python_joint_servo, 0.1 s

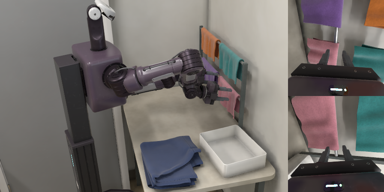R joints 111 30 -138 107 -44 -68 84, 645 -218 237, 93 -26 -26, 25 -7 97, 42. L joints 23 -2 -31 88 14 -36 -84, 700 -21 236, 93 -26 -26, 25 -7 97, 42. Torso joints 761. Base. Camera -344 -1450 1081, 34 81 -47, 91 -42 -7
right.servo_j([1.942, 0.518, -2.405, 1.866, -0.764, -1.178, 1.459])
right.gripper.move(0.042)
left.servo_j([0.399, -0.034, -0.548, 1.543, 0.243, -0.620, -1.475])
left.gripper.move(0.042)
torso.move(0.761)
base.move(0.000, 0.000, 0.000)

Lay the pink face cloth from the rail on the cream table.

right.servo_j([1.942, 0.514, -2.413, 1.853, -0.739, -1.170, 1.441])
left.servo_j([0.411, -0.040, -0.546, 1.521, 0.239, -0.613, -1.471])
